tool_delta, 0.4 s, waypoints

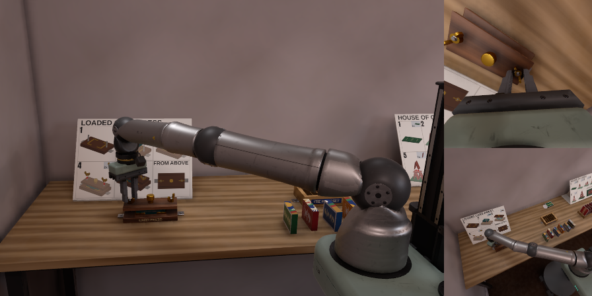R -289 506 1139, 0 100 0, -71 0 -70, 24. Base. Camera 1334, 0 28 96, 100 -1 0

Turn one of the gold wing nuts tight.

R500500501500500500494 B500500500
